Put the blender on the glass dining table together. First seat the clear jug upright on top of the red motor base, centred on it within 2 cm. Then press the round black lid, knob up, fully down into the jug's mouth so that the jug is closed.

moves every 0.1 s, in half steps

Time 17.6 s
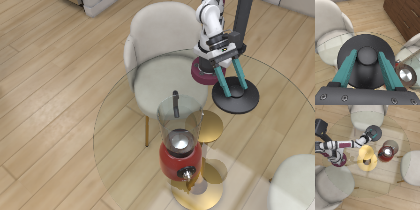C553 R553666388532567433410500456051

R435406487500526500500
R428416486500526500500
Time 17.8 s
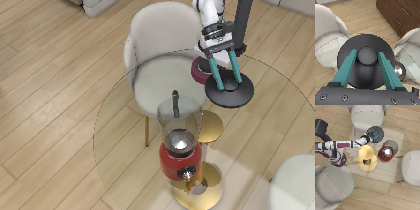C553 R546656387526567431406501465051

R426430485498524501500
R433454486498518501500
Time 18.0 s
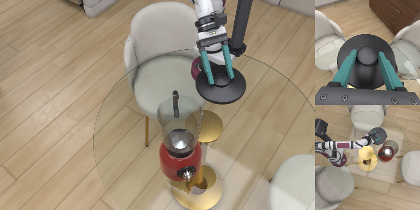C553 R539650385521567429404501472051

R447474489498514501500
R469490494
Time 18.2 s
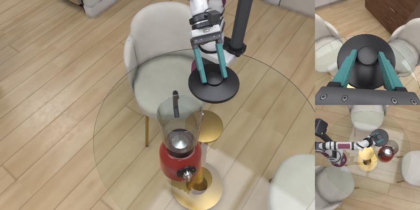C553 R535648384519567428403501475051

hold
hold
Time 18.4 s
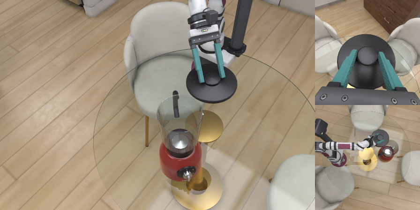C553 R533648384518567428403500476051

hold
R478502486
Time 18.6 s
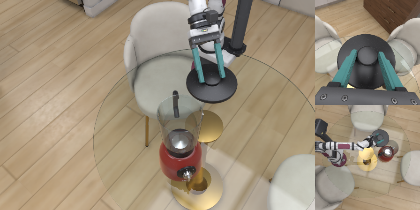C553 R533648384518567428403500476051

R455502472
R431504458
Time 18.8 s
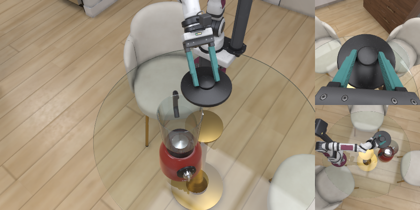C553 R528648380518567428403501476051

R419506450
R415514446
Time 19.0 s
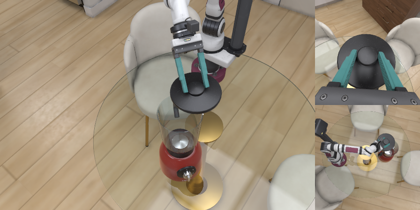C553 R519649375519568429403501476051

R421522450
R446534467
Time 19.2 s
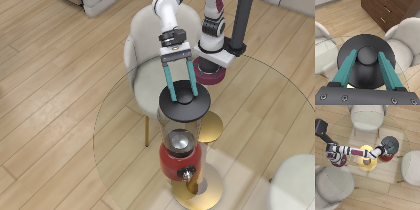C553 R511652370518567429403501476051

R474540485
R491538495
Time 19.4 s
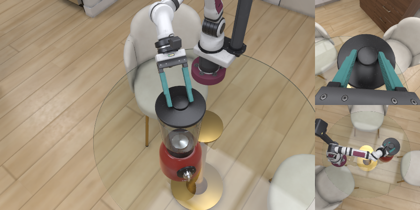C553 R510656369518567428403500476051

R497532499
R500530500
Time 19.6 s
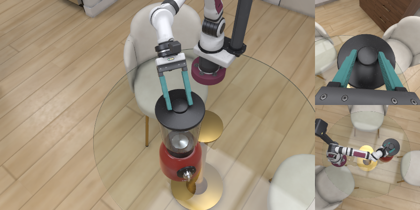C553 R509659369518567428403500476051

R501526502
R501516502
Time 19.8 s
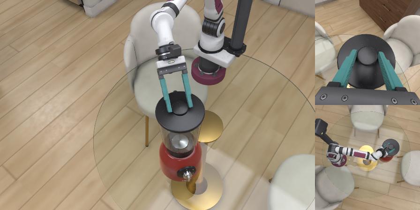C553 R510662369518567428403500476051

hold
hold
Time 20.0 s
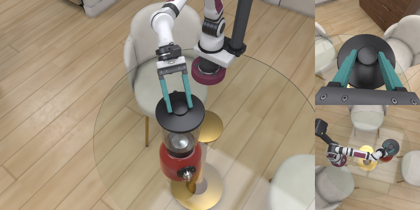C553 R510662369518567428403500476051

R500504500
R500506500
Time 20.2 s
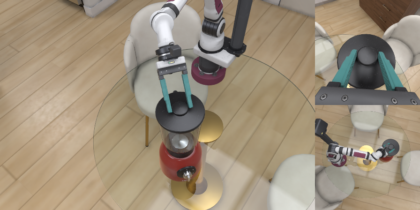C553 R510662369518567428403500476051

R500508500
hold
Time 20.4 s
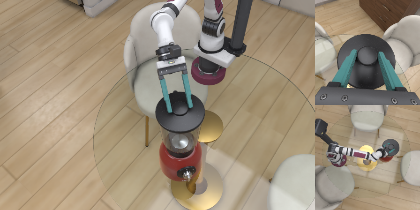C553 R510662369518567427403500476051

R500510500
hold
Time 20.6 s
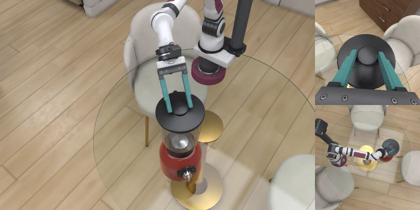C553 R510662369518566427403500476051

hold
R500504500
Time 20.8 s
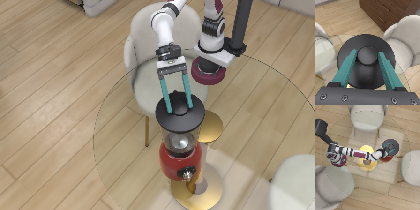C553 R510662369518566427403500476051

R500500500503500501517
hold
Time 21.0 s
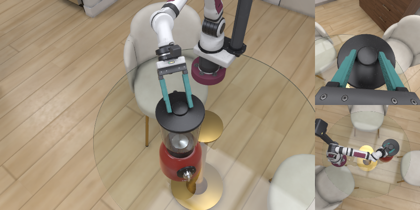C553 R510662369517567428403500477060

hold
hold
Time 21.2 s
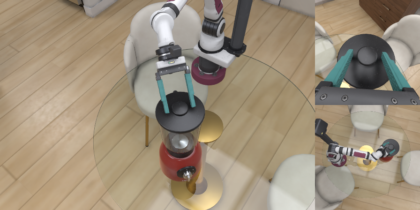C553 R510662369517567428403500476068

R500496500500500500512
R499480507
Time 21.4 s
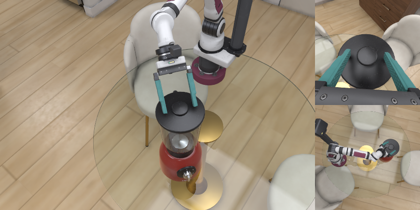C553 R510662369517567428403500476080

R495460519
R490444542
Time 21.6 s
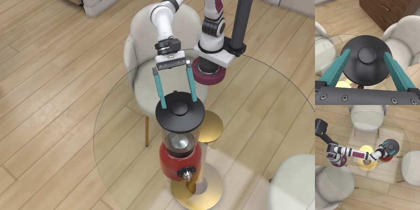C553 R509657372517567428403500477080

R485434561
R484434573
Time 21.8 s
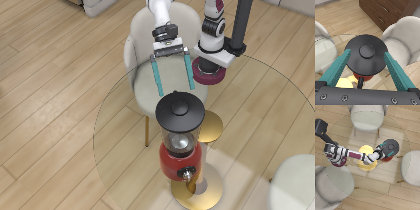C553 R507650379517567428403500477080

R483438571
R486450557
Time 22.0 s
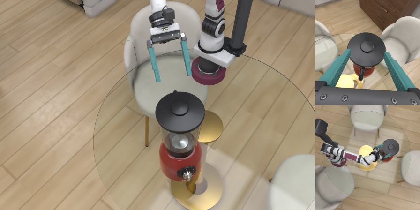C553 R506645384517567428403500477080

R492466541
R496482521
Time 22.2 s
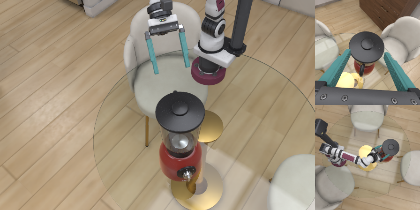C553 R505641389517567428403500477080

R499494507
hold
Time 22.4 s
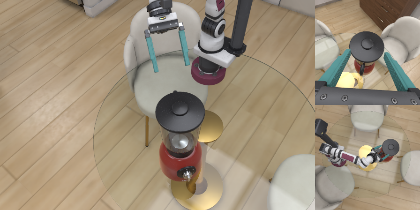C553 R505640390517567428403500477080

hold
hold
